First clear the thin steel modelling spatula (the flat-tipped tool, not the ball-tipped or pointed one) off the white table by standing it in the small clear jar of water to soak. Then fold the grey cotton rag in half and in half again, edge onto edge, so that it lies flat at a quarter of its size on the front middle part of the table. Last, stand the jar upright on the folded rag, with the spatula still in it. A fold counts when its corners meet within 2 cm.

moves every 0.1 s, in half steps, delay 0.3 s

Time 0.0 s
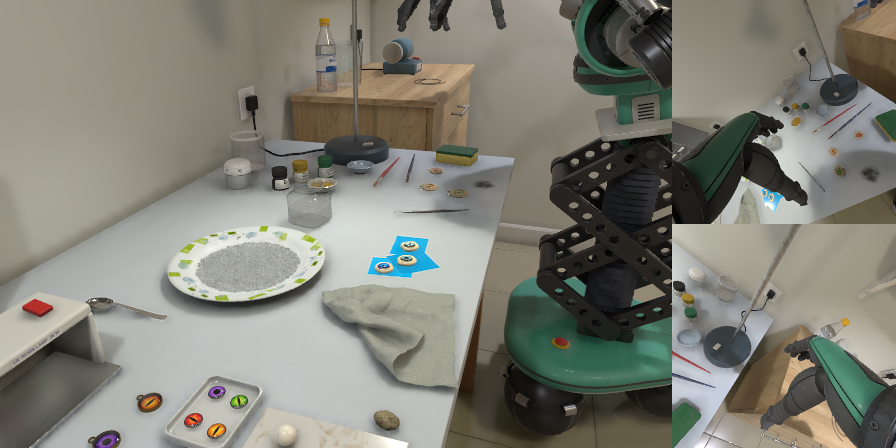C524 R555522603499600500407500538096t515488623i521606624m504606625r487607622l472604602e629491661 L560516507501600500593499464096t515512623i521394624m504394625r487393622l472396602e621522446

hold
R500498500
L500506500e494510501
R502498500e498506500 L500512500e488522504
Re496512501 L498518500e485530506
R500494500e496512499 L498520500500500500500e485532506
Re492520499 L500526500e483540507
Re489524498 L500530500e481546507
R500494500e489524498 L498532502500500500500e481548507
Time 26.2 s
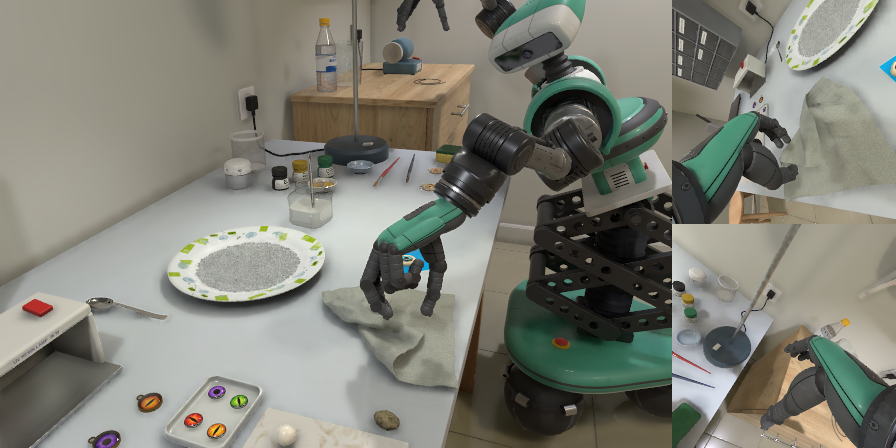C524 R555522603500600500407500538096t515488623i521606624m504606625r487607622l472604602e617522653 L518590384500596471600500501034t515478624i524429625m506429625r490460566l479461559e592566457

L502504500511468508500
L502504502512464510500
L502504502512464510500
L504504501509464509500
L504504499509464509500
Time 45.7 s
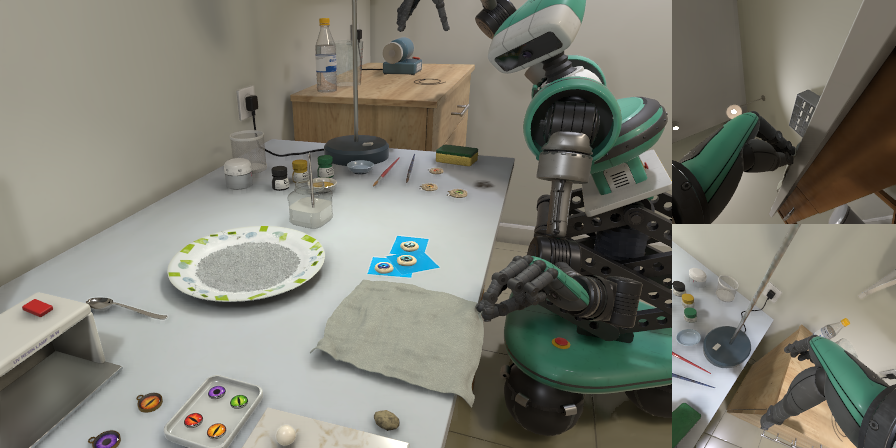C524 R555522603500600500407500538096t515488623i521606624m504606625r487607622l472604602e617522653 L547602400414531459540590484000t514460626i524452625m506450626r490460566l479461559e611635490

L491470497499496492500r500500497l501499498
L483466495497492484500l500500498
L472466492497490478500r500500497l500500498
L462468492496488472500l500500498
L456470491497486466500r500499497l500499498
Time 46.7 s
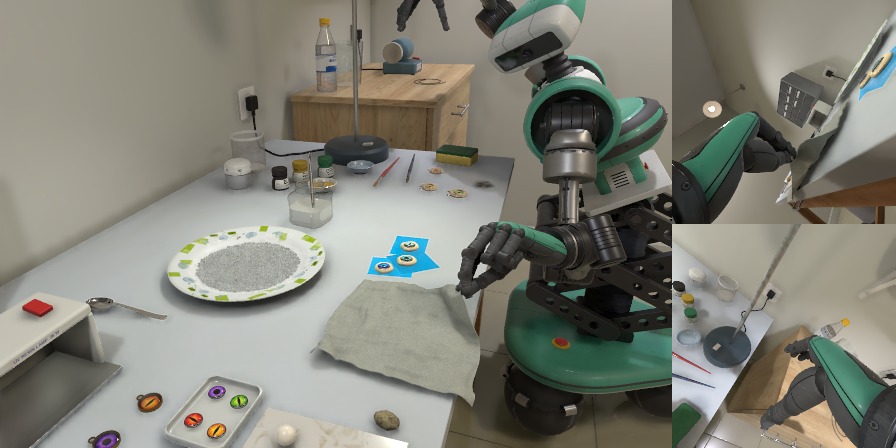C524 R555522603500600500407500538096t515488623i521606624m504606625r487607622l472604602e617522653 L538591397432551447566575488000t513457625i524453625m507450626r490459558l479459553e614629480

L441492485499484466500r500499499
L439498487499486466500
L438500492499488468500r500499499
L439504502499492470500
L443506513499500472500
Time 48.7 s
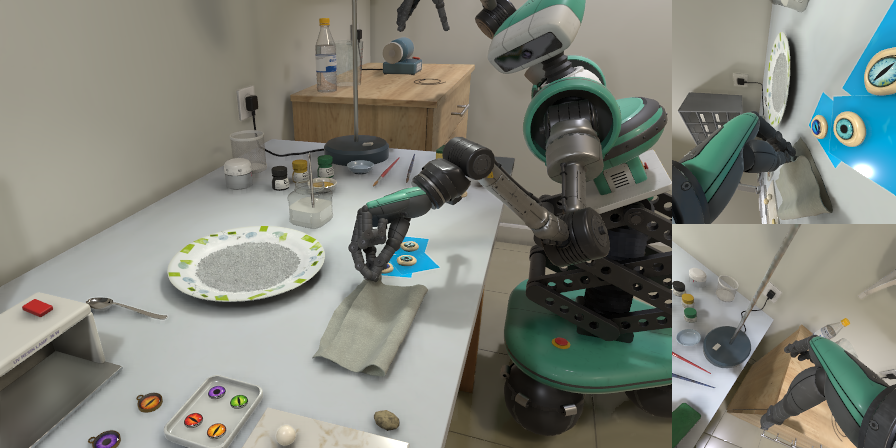C524 R555522603500600500407500538096t515488623i521606624m504606625r487607622l472604602e617522653 L509597416474576441594507467000t513457625i524454624m507450626r490457556l478458551e606607462

hold
hold
L500500500
hold
hold
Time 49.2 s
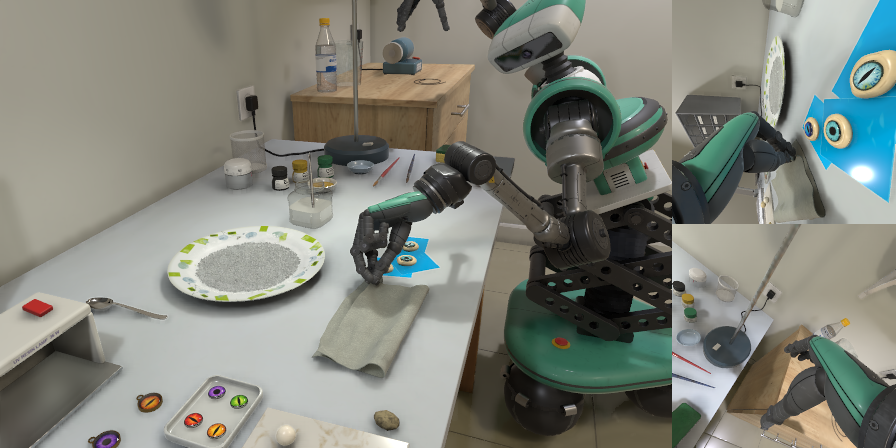C524 R555522603500600500407500538096t515488623i521606624m504606625r487607622l472604602e617522653 L510598417473576441594507466000t513457625i524454624m507450626r490457556l478458551e607609463

hold
hold
hold
hold
hold
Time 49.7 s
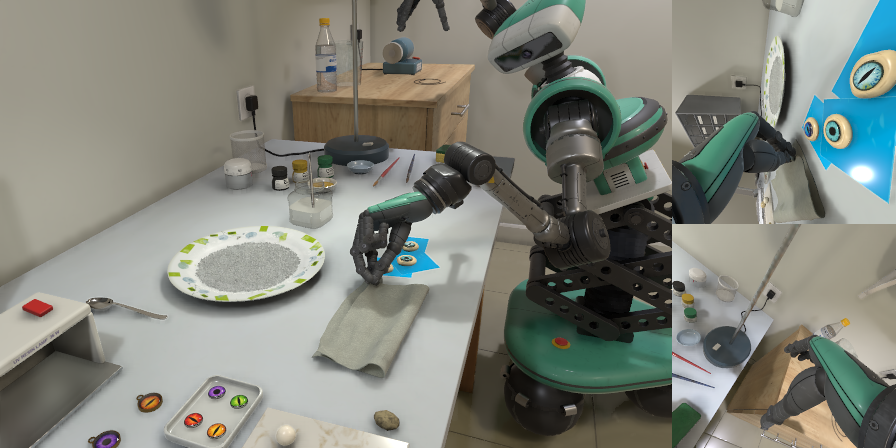C524 R555522603500600500407500538096t515488623i521606624m504606625r487607622l472604602e617522653 L509599417473576441594507466000t513457625i524454624m507450626r490457556l478458551e607609463

hold
hold
L496498503i497507497m498510495
L492496503t503491497i499499500m499502498r500501502l500501501
L488496504t502510500i501484502m500486500r500502506l501502503
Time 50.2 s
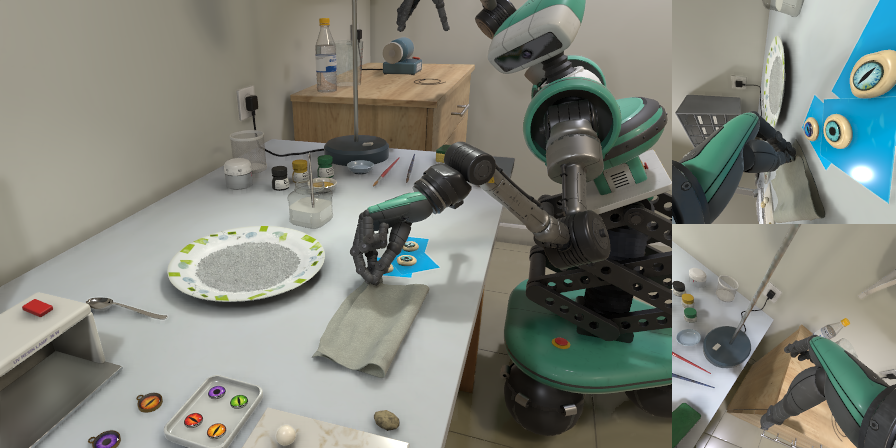C524 R555522603500600500407500538096t515488623i521606624m504606625r487607622l472604602e617522653 L509599417473576441594507466000t513457625i524454624m507450626r490457556l478458551e607609463

L489498506t503520500i501476502m501479501l501502507
L489498506t503524500i501475501m500482500l500501504
L491498506t501521499i499481499m500485499r500500502l500501503
L491496506t500511500i499492499r500500502l500500502
L491496506t499504500
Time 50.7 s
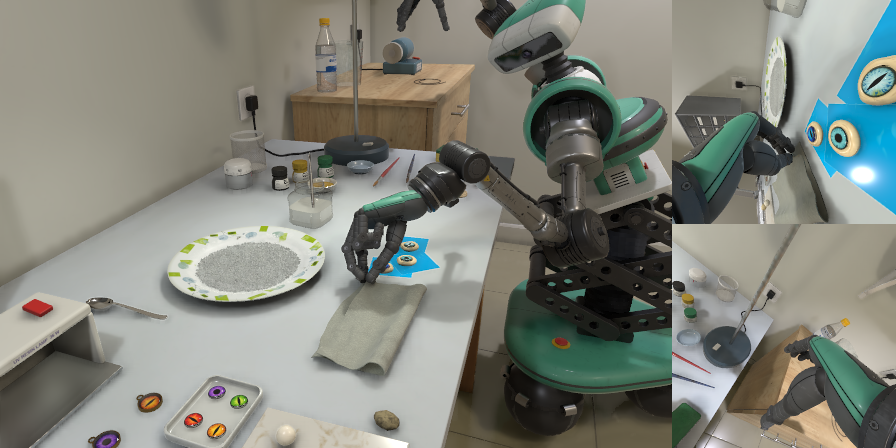C524 R555522603500600500407500538096t515488623i521606624m504606625r487607622l472604602e617522653 L508598418473576441594507466000t514458625i524447626m506444626r490459559l478460553e606608463

L494486503m500499500r500500502
L498476500r500500502l500500501
L500470500r500500502
L502472500
L502480498502496502500l501500501
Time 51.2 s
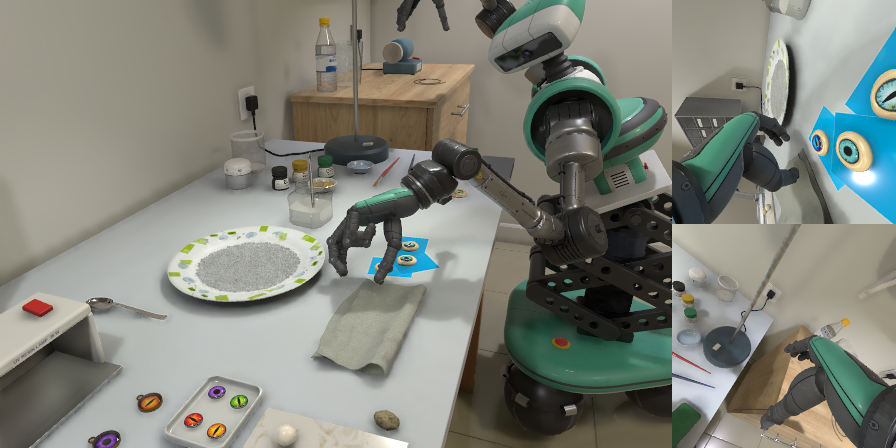C524 R555522603500600500407500538096t515488623i521606624m504606625r487607622l472604602e617522653 L505597419473576441594507466043t515482625i523425626m506424625r490459564l478460558e604606462

L501492494507490503500
L502498488511480504500
L503498483513474504500
L503496479515470506500
L503496479517468505500
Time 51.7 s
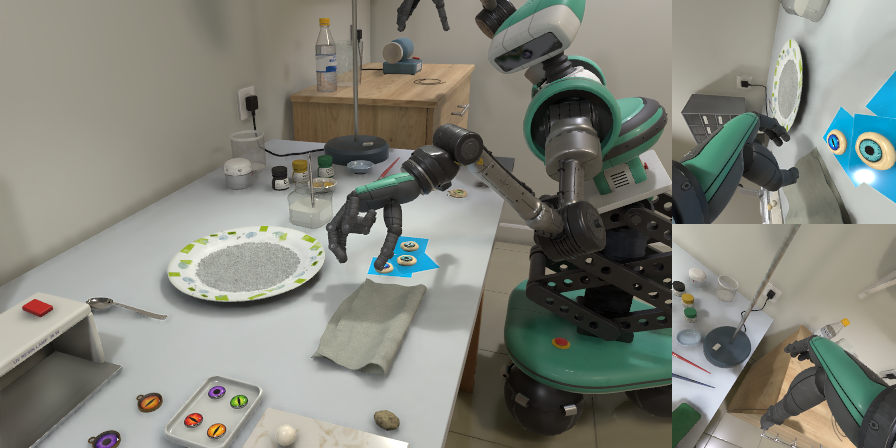C524 R555522603500600500407500538096t515488623i521606624m504606625r487607622l472604602e617522653 L505592419474577442595508469042t515482625i523425626m506425625r490459565l479461559e603603461

L503496479517466505500
L505496479517466505500
L504496477517466505500
L504496477517466505500
L505498479517468507500
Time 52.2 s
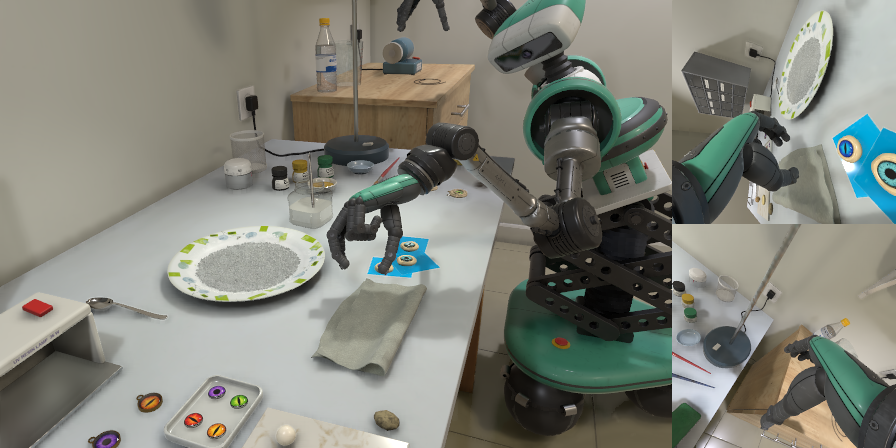C524 R555522603500600500407500538096t515488623i521606624m504606625r487607622l472604602e617522653 L506591414486584448599515497042t515482625i523425626m506425625r490459566l479461560e600601461

L505498479517468507500
L502498477517466505500
L502498477517466505500
L504500477517468505500
L506502477519468505500
